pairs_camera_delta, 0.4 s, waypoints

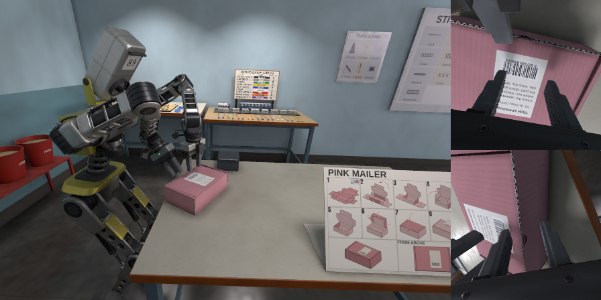R -220 98 903, 55 83 13, -77 43 47, 38. L -139 72 892, -3 92 38, 52 -31 79, 51. Base. Camera 541, 4 -92 -39

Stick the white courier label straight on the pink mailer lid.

R: position x=+1 y=-16 z=-86 rotation rx=+2.5 ry=-0.5 rz=+7.6 grip=+2 | L: position x=+48 y=-49 z=+19 | base forward=+0 left=+0 turn_left=+0.0
